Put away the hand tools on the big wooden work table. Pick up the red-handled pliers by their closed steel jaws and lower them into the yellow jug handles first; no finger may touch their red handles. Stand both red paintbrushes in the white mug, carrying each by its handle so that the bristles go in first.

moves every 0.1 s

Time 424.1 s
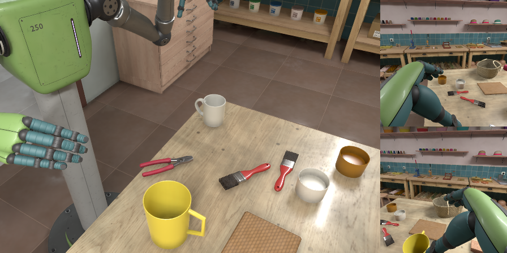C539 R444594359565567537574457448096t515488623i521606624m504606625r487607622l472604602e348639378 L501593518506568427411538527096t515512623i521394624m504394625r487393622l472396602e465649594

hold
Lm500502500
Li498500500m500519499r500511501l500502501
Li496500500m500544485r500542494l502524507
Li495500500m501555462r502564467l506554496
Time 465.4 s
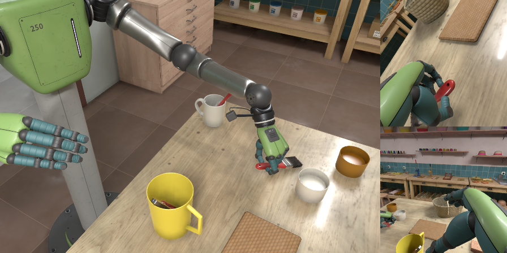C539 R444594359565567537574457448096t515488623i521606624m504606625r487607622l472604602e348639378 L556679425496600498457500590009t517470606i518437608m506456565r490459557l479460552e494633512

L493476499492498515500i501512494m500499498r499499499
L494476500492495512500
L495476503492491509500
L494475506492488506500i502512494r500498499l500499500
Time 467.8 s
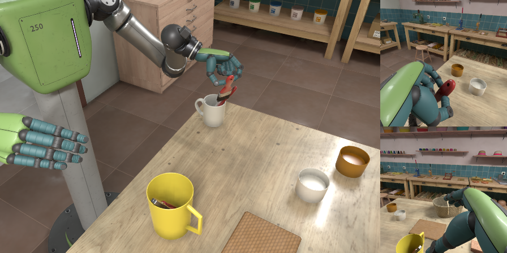C539 R444594359565567537574457448096t515488623i521606624m504606625r487607622l472604602e348639378 L528627461540570441409521464009t518470606i518437608m506455563r490457556l478458551e481659541

L487493522494482500500
L488493523494482500500
L489495523494483500500
L491496524494483501500e489509487
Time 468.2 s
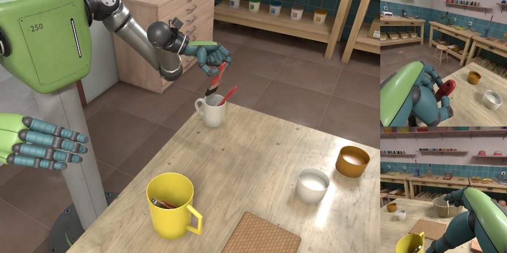C539 R444594359565567537574457449096t515488623i521606624m504606625r487607622l472604602e348639378 L523623472556563447423517439009t518470606i518437608m506455563r490457556l478458551e478661539

L495498524494482501500e476518477
L498502523494482500500e469521474
L503505522494482500500e468519476
L509507520494482500500e472514478
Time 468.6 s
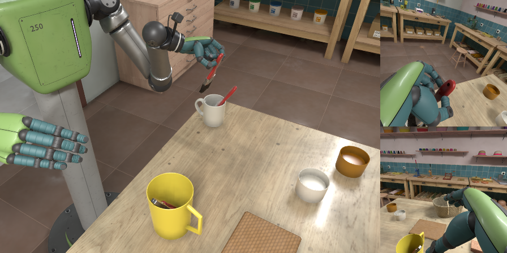C539 R444594359565567537574457448096t515488623i521606624m504606625r487607622l472604602e348639378 L522623483569558457442509419009t518470606i518437608m506455563r490457556l478458551e467669529

L512510515494483501500e482508485
L514510511495485500500
L513508508496488500500
L509506504497492500500
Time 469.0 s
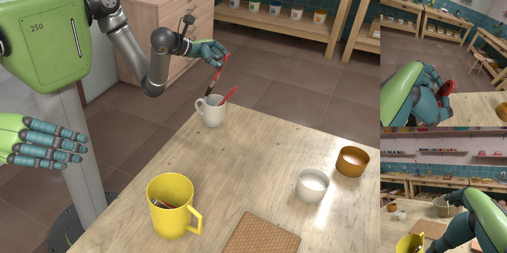C539 R444594359565567537574457449096t515488623i521606624m504606625r487607622l472604602e348639378 L528626489577555468461501408009t518470606i518437608m506455563r490457556l478458551e462671525

L505504501
L502502500500499500500
hold
hold
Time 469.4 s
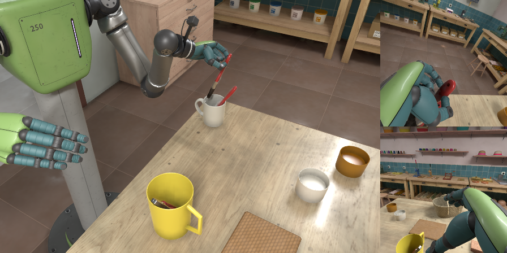C539 R444594359565567537574457448096t515488623i521606624m504606625r487607622l472604602e348639378 L529628490579554471465500406009t518470606i518437608m506455563r490457556l478458551e461671524

L500503501501500498500
L499507502501500496500
L498515503500501495500
L496522504500501495500
